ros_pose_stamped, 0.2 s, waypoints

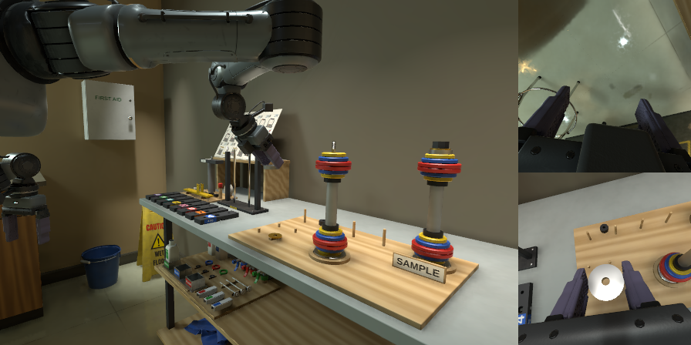R 425 -520 243, 51 -48 -71, -69 -73 0, 47. L 278 160 22, 0 0 -100, 0 -100 0, 94. Base. Camera -391 -611 309, 98 15 -12, 16 -99 1
right_pose: {position: {x: 0.4254, y: -0.5200, z: 0.2434}, orientation: {x: 0.859, y: -0.342, z: 0.353, w: 0.140}}
right_gripper: {position: 0.0473}
left_pose: {position: {x: 0.2776, y: 0.1600, z: 0.0223}, orientation: {x: 1.000, y: 0.000, z: 0.000, w: 0.000}}
left_gripper: {position: 0.0940}
base: {forward: 0.0000, left: 0.0000, turn_left: 0.000}

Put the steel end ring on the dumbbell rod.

right_pose: {position: {x: 0.4209, y: -0.5259, z: 0.2494}, orientation: {x: 0.859, y: -0.341, z: 0.356, w: 0.138}}
right_gripper: {position: 0.0376}
left_pose: {position: {x: 0.2776, y: 0.1601, z: 0.0222}, orientation: {x: 1.000, y: 0.000, z: 0.000, w: 0.000}}
base: {forward: -0.0001, left: -0.0001, turn_left: 0.000}
